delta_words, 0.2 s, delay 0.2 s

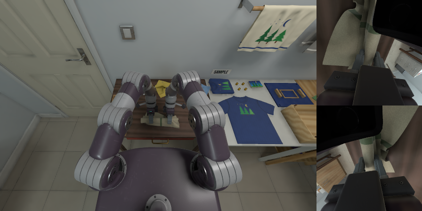R 78 804 384, -1 89 -45, 2 45 89, 29. L -49 806 389, -1 90 -43, -1 -43 -90, 30. Base. Head 0 57. Camera 1618, 0 84 54, 100 0 0

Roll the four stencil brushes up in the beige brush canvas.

R left 1 up 2 near 12 tipaway 12 open 10 L up 2 near 12 tipaway 12 open 9 B500500500
